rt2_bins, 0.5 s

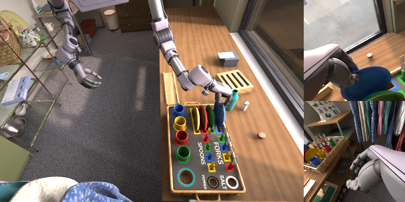R 177 -156 273, 9 72 -69, 96 -25 -14, 26, tips 15 26 125, 22 67 125, 5 67 125, -13 68 122, -33 68 109. L 538 420 193, 23 10 -97, -33 -93 -17, 0, tips 15 -39 124, 21 -53 126, 5 -53 125, -12 -43 56, -28 -40 50. Base. Camera 913 -26 851, -63 14 -77, 32 94 -9

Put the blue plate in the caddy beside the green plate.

0 128 128 128 128 128 128 186 128 128 128 128 128 128 128 128 128 128 128 128 128 128 128 128 126 101 128 128 128 255 128 129 128 128 128 128 128 128 128 128 128 128 128 128 128 128 128 128
